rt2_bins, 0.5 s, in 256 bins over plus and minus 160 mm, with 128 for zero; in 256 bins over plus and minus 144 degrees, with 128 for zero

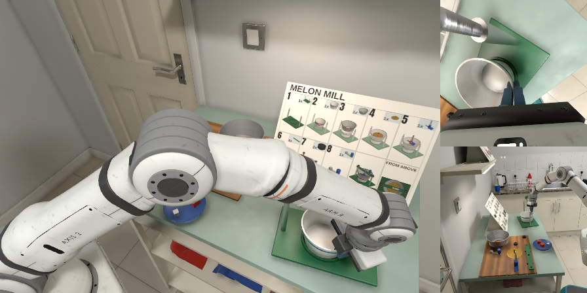R 602 -360 64, 11 20 -97, -42 -88 -22, 3. Base. Camera 224 -432 693, 45 60 -66, 75 -65 -8

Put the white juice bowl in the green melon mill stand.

0 128 127 132 128 128 128 210 128 128 128
